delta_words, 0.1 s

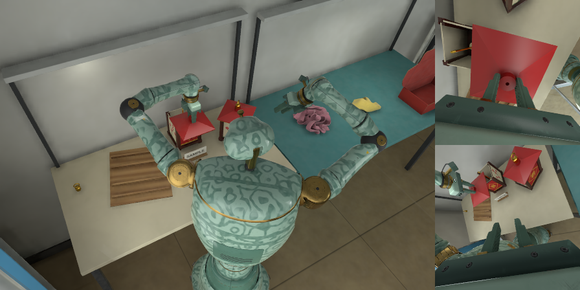R 293 974 1016, -54 80 26, 82 45 35, 30. L -87 1144 1128, 0 100 0, 47 0 -88, 31. Base. Camera 1445, 2 77 64, 100 -3 0

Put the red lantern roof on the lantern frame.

R right 0 L left 18 down 4 away 42 tipaway 0 close 10
